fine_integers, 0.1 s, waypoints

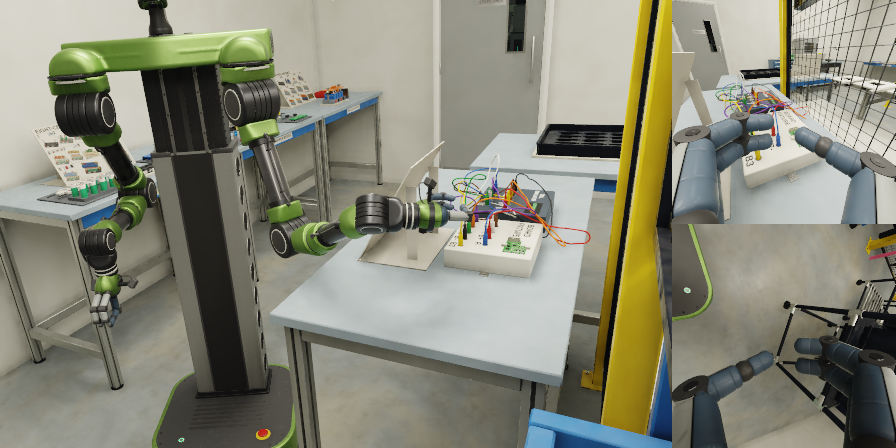R 258 -220 762, 55 1 -84, 84 0 55, 20, tips 0 -19 129, 12 18 130, -12 18 131. L 335 719 1070, -64 77 -8, 77 63 -10, 20, tips 0 19 129, 12 -18 131, -12 -18 131. Base. Camera 1523 430 1505, -93 -1 -36, 2 100 -7
25811,-22007,76208,18888,18996,5676,2021,0,-1902,12945,1151,1844,13045,-1152,1814,13065,33473,71920,107042,-7851,-14865,-5902,2007,0,1910,12902,1152,-1791,13059,-1151,-1825,13105,0,0,0

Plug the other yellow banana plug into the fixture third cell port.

25738,-22054,76215,18867,18984,5688,2113,0,-1870,12924,1151,1898,13080,-1152,1757,13063,34934,71885,102651,-7839,-14823,-5943,2004,0,1917,12896,1151,-1779,13067,-1151,-1884,13105,-37,18,0
